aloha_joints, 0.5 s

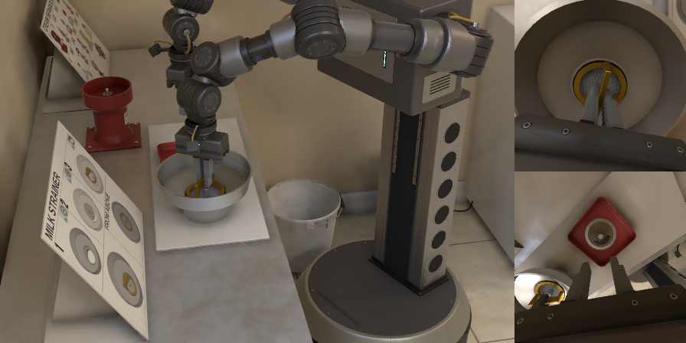R joints 120 22 -118 100 -70 25 -140, 535 -190 171, 0 0 -100, -81 -58 0, 32. L joints 111 -12 -137 61 -51 41 -158, 621 13 92, 0 0 -100, 53 -84 0, 8. Torso joints 654. Base. Camera 1366 1264 1006, -49 -69 -53, -81 59 -2
[1.933, -0.211, -2.388, 1.064, -0.887, 0.718, -2.763, 0.07, 2.099, 0.384, -2.055, 1.743, -1.221, 0.432, -2.449, 0.29, 0.654, 0.000, 0.000, 0.000]

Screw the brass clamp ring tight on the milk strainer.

[1.950, -0.216, -2.420, 1.091, -0.834, 0.721, -2.881, 0.29, 2.099, 0.384, -2.055, 1.743, -1.221, 0.432, -2.450, 0.29, 0.654, 0.000, 0.000, 0.000]
